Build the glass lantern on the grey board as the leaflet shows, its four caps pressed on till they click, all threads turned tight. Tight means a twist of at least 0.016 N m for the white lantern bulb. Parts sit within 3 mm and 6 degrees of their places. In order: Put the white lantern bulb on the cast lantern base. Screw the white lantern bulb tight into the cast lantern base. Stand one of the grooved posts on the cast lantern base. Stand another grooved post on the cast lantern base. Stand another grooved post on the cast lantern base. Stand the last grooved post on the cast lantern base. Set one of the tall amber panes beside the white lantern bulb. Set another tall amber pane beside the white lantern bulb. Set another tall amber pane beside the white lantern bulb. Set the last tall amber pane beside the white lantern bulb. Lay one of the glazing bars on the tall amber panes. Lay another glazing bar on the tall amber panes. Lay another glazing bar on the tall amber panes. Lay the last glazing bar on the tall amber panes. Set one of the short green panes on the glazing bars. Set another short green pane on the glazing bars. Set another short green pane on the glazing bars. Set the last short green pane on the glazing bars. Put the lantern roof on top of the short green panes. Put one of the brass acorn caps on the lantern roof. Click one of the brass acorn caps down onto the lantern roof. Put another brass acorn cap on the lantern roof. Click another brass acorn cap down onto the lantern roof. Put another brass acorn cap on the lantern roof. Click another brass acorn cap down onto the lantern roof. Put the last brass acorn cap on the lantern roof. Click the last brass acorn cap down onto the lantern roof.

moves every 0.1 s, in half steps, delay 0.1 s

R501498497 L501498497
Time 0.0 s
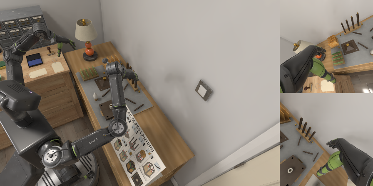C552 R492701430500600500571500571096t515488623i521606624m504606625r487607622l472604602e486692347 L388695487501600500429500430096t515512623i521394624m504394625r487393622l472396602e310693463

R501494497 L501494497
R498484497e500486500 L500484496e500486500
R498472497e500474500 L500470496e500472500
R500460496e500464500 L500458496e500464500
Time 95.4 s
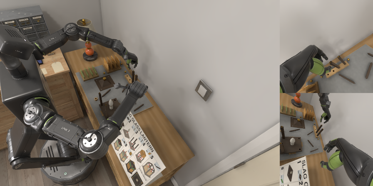C552 R508696399500600501518499598041t515519624i524575626m506575625r490541565l478539559e467658311 L502724488504600491411500455013t515474625i515433626m507457574r490460566l478461560e403661494

hold
L497498500501500499500
hold
hold
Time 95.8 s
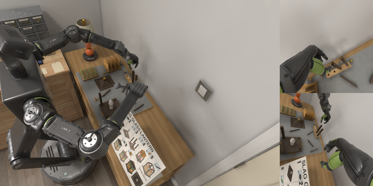C552 R508696399500600501518499598041t515519624i524575626m506575625r490541566l478539559e467658311 L503727490504600491413500451013t515474625i515433626m507457574r490460566l478461560e404663493

hold
hold
hold
L499514496
L501530490
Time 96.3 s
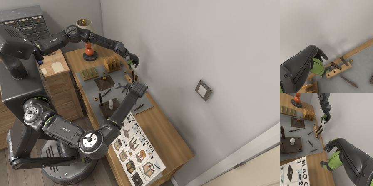C552 R508696399500600501518499598041t515519624i524575626m506575625r490541565l478539559e467658311 L504727490505600492413500451013t515474625i515433626m507457574r490460566l478461560e404663493

L500544492
L499548496
L497544500
L497532500
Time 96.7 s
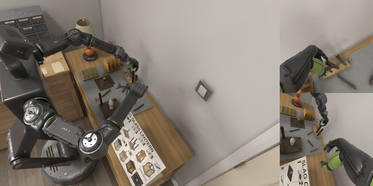C552 R508696399500600501518499598041t515519624i524575626m506575625r490541565l478539559e467658311 L504737488504600492413500451013t515474625i515433626m507457574r490460566l478461560e406668492

L496518501e509508492
Le507500493
hold
hold
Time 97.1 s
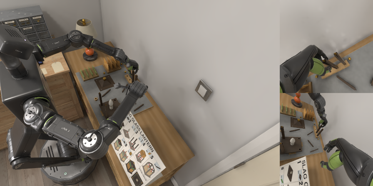C552 R508696399500600501518499598041t515519624i524575626m506575625r490541565l478539559e467658311 L504741489504600492413500451013t515474625i515433626m507457574r490460566l478461560e407670491

Lt500494500i500506500
hold
Li500506500
Lt500495500i501506500
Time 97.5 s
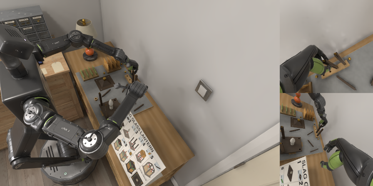C552 R508696399500600501518499598041t515519624i524575626m506575625r490541565l478539559e467658311 L504741489504600492413500451007t515470625i515437626m507457574r490460566l478461560e407670491

Lt500495500i501506500
Lt500497500i500503500
Lt501491497i502511496m500500499r500500499l501500499
Lt502481492i504520491m500500497r500500497l501500497
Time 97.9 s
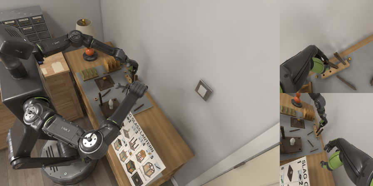C552 R508696399500600501518499598041t515519624i524575626m506575625r490541565l478539559e467658311 L504741489504600492413500451003t515467625i516441627m507457574r490460566l478461560e407670491

Lt503473488i505527487
Li504525488m500500497r500500497l501500497
Li502526488m500500497r500500497l501500497
L496496499t504474489i504526488m500500497
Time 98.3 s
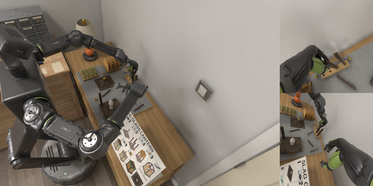C552 R508696399500600501518499598041t515519624i524575626m506575625r490541565l478539559e467658311 L504741489504600492413500451001t514466624i517443625m507457571r490460563l479461557e407670491

Lm500500497r500500497l500500498
Lt505474489m500500497r500499497l500500498
hold
Lm500500497r500500498l501501500
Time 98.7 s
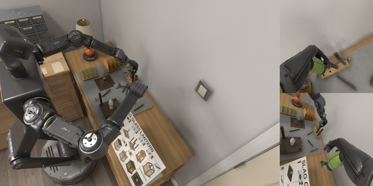C552 R508696399500600501518499598041t515519624i524575626m506575625r490541566l478539559e467658311 L504741489505600492413500451001t514465624i516443626m507457567r490460559l479461554e407670491

Lm500500498
Lr500500499
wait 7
L497480500
L496460499
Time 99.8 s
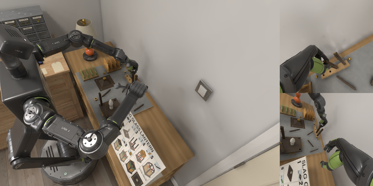C552 R508696399500600501518499598041t515519624i524575626m506575625r490541565l478539559e467658311 L504741489504600492413500451001t515465624i516443626m507457565r491460558l479462554e407670491

L494442491
L490436482
L486444466
L482462450
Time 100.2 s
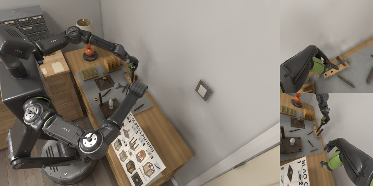C552 R508696399500600501518499598041t515519624i524575626m506575625r490541565l478539559e467658311 L503729486505600492413500451001t515465624i516443626m507457565r491460558l479462554e405664492

L476476431e501466487
L472482412e504466482
L468488399e510472476
L467494392499498499500e514474469
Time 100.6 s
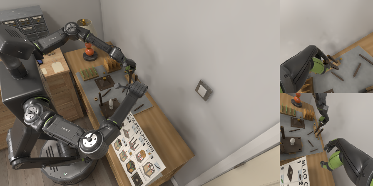C552 R508696399500600501518499598041t515519624i524575626m506575625r490541566l478539559e467658311 L498724469505600492413500451001t515465624i516443626m507457565r491460558l479462554e405656490

L465496391
L465498391
L467496392501500499500
L467498395e526488446
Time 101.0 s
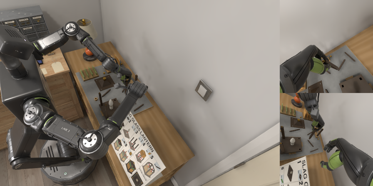C552 R508696399500600501518499598041t515519624i524575626m506575625r490541566l478539559e467658311 L491724445505600492413500450001t515465624i516443626m507457565r491460558l479462554e408651483

L469502409e523496452
L472508423e524520465
L480518443500498500500e523542480
L486526460e518550490
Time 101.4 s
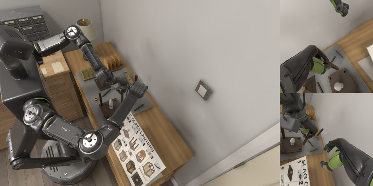C552 R508696399500600501518499598041t515519624i524575626m506575625r490541565l478539559e467658311 L485725425506600493413501450001t515465624i516443626m507457565r491460558l479462554e413651474

L490532479e514554497
L494530491e508548503
L496516499
hold
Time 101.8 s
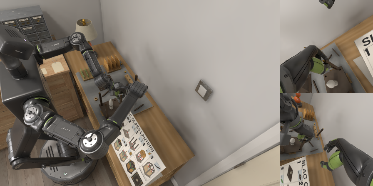C552 R508696399500600501518499598041t515519624i524575626m506575625r490541565l478539559e467658312 L484732421506600493414501449001t515465624i516443626m507457565r491460558l479462554e416662473

hold
L497498500
hold
hold
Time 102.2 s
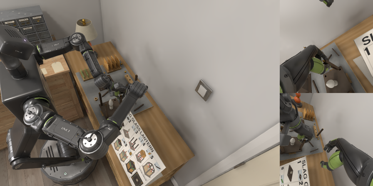C552 R508696399500600501518499598041t515519624i524575626m506575625r490541565l478539559e467658311 L484733421506600493414501449001t515465624i516443626m507457565r491460558l479462554e416662473

hold
Le501512501
L497496500500498500500
L499498499500496500500e504518496
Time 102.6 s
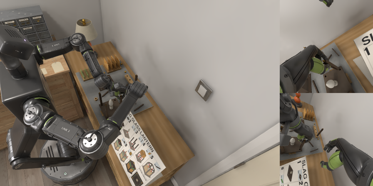C552 R508696399500600501518499598041t515519624i524575626m506575625r490541565l478539559e467658311 L484733421506600493414501449001t515465624i516443626m507457565r491460558l479462554e416663473

L499498499500496500500e504520496
L499504499e501522501
L499506499499498499500e503526500
L497504500e503514497
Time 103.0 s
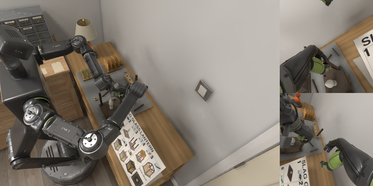C552 R508696399500600501518499598041t515519624i524575626m506575625r490541565l478539559e467658311 L484733420506600493415501447001t515465624i516443626m507457565r491460558l479462554e417667473

L496500501500498500500
hold
hold
hold
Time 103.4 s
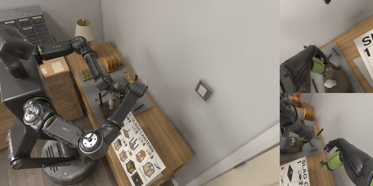C552 R508696399500600501518499598041t515519624i524575626m506575625r490541566l478539559e467658311 L484734420506600493416501446001t515465624i516443626m507457565r491460558l479462554e417669473

L497498500
L496502501e500518503
L496504501e500524503
L496504501e499522504
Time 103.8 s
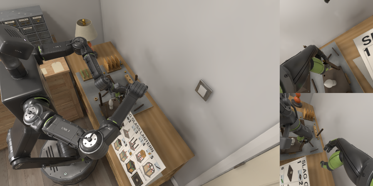C552 R508696399500600501518499598041t515519624i524575626m506575625r490541565l478539559e467658311 L484735420506600492416501446001t515465624i516443626m507457565r491460558l479462554e417670473

L496504501e499522504
L496502501e500516503
L496502501e499514501
L497502500e499520501
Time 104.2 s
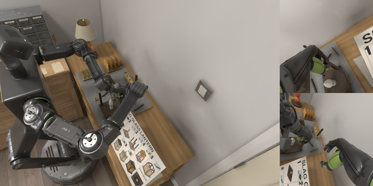C552 R508696399500600501518499598041t515519624i524575626m506575625r490541566l478539559e467658311 L484736421506600493416501446001t515465624i516443626m507457565r491460558l479462554e417674474

L499502501e499520501
L497502503e499518501
L496502501e500522497
L497504500e499522499
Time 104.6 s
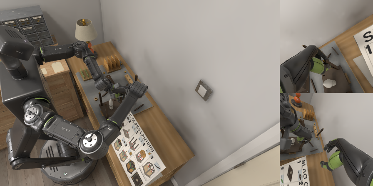C552 R508696399500600501518499598041t515519624i524575626m506575625r490541566l478539559e467658311 L484737421506600492416501446001t515465624i516443626m507457565r491460558l479462554e416678475

L497508500e499520499
L497508500e497524500
L497506500e497520500
L496506501e497518500
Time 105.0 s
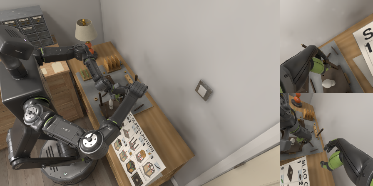C552 R508696399500600501518499598041t515519624i524575626m506575625r490541565l478539559e467658311 L484739421506600492416501447001t515465624i516443626m507457565r491460558l479462554e416683475

L496506501e499522496
L497506500e497522497
L497506500e499516496
Le500508497
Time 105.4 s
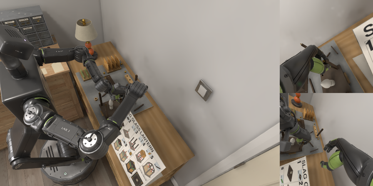C552 R508696399500600501518499598041t515519624i524575626m506575625r490541566l478539559e467658311 L484741421506600492416501446001t515465624i516443626m507457565r491460558l479462554e415688475

hold
hold
hold
Lt502486496i502514495
Lt499500500i500501500
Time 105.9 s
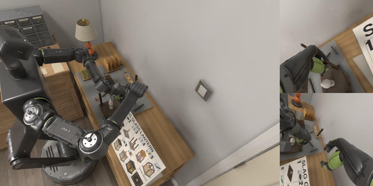C552 R508696399500600501518499598041t515519624i524575626m506575625r490541565l478539559e467658311 L484741421506600492416501446001t515465624i516442626m507457565r491460558l479462554e415688475

Lt500502500i500498500
Lt501504500i500496500
Lt501507499i500492499m500500502r500500502l500500501
Lt501507500i499492499m500502504r500500504l500500503
Lt500503500i499495500m500500506r500501504
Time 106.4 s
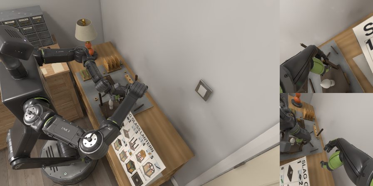C552 R508696399500600501518499598041t515519624i524575626m506575625r490541566l478539559e467658311 L484741421506600492416501446006t515469624i516439626m507457565r491460558l479462554e415689475

Li499499500
Lt500498500m500499504r500500502l500500502
Lr500500502
Li500501500m499500502
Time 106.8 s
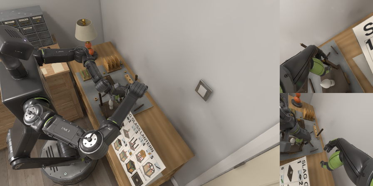C552 R508696399500600501518499598041t515519624i524575626m506575625r490541566l478539559e467658311 L484741421506600492416501446013t515473624i515433625m507457571r491461562l479462557e415688475

Lm499500502r500500502l500499501
hold
L497488500t500501500i500499500m500499501l500499501
L497472500r499499501
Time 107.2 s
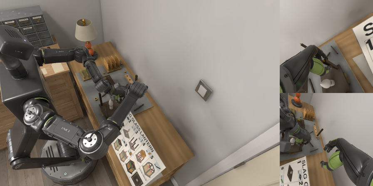C552 R508696399500600501518499598041t515519624i524575626m506575625r490541565l478539559e467658311 L484741421506600492416501446012t515472624i515434625m506457574r491461565l479461559e415688475

L497448503
L497422506i500501500
L507416524500502500500i500501500
L522430557
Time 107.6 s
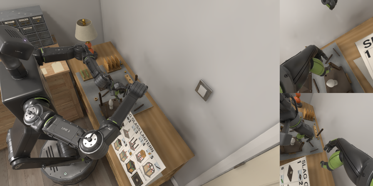C552 R508696399500600501518499598041t515519624i524575626m506575625r490541565l478539559e467658311 L484728421507599492415501447013t515473624i515433625m506456574r490460566l479461559e416684476

L534452588499502501500e481470541
L539470602e480476540
L543480609500502500500
L545488608500504500500
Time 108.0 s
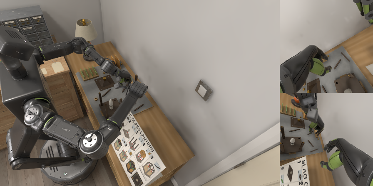C552 R508696399500600501518499598041t515519624i524575626m506575625r490541566l478539559e467659312 L491720438505600492415500448013t515473624i515433625m506456574r490460566l479461559e412677484

L542502608
L542504608500502500500
L541512603500504500500
L539524599
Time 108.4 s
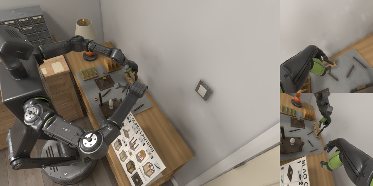C552 R508696399500600501518499598041t515519624i524575626m506575625r490541565l478539559e467658311 L502719462504600492414500450013t515473624i515433625m506456574r490460566l479461559e409677488

L531530579500502500500
L515532547
L506522517
L500510503
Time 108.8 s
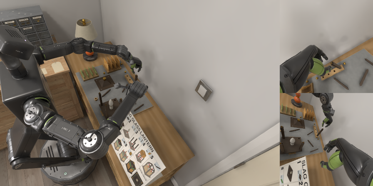C552 R508696399500600501518499598041t515519624i524575626m506575625r490541566l478539559e467658311 L509726479503600491413499451013t515473624i515433625m506456574r490460566l478461559e410681487

L497500500
hold
hold
hold
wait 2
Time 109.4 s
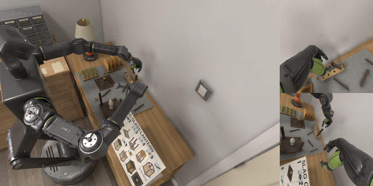C552 R508696399500600501518499598041t515519624i524575626m506575625r490541565l478539559e467658311 L510727479504600491413499451013t515473624i515433625m506456574r490460566l478461559e410681486

L499512496500500497500e504500496
L500528492
L499540493
L499546496
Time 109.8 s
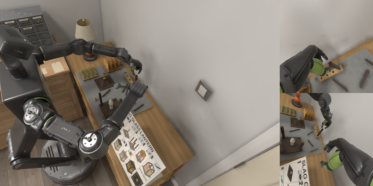C552 R508696399500600501518499598041t515519624i524575626m506575625r490541565l478539559e467658311 L510731478505600491413500451013t515473624i515433625m506456574r490460566l478461559e410682486

L499542499
L497534500
L496518501
hold
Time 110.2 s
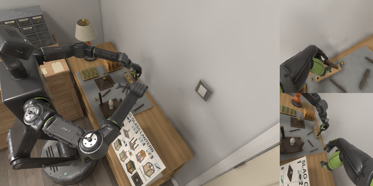C552 R508696399500600501518499598041t515519624i524575626m506575625r490541565l478539559e467658311 L511740478505600491413500451013t515473624i515433625m506456574r490460566l478461559e410687485

hold
hold
Lt500496500i500505500
hold
Li500505500
